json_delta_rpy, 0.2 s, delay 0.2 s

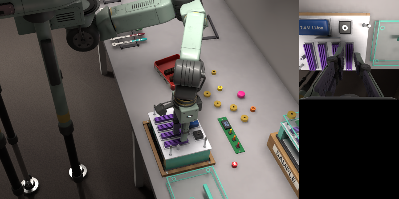R 438 -427 121, 0 0 -100, -1 -100 0, 21. Base. Camera 110 -1181 1135, 20 66 -73, 96 -28 0

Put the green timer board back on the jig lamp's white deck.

{"arm": {"position": {"x": 13.5, "y": 2.9, "z": 8.7}, "rotation": {"roll": -0.1, "pitch": 0.0, "yaw": 6.1}, "grip": 0.39}}
